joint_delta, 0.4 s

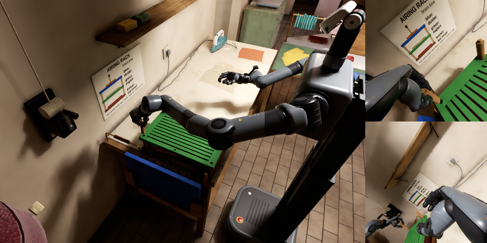R joints -10 71 -30 120 51 23 89, 504 -208 1113, 26 97 0, 97 -26 0, 40, tips 17 18 123, 26 75 124, 6 75 125, -13 40 66. L joints 62 53 -67 68 68 -44 25, 758 285 1061, 0 0 -100, -99 16 0, 10, tips 16 -33 123, 25 -59 125, 6 -59 124, -14 -42 56. Torso joints 812. Base. Camera 169 935 1885, 35 -64 -69, -88 -48 0

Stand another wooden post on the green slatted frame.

R500500500500500500500499t500500500i500500500m500500500r500500500 L489496502494498520494490t504473489i499517493m500513494r500500500 B500500500
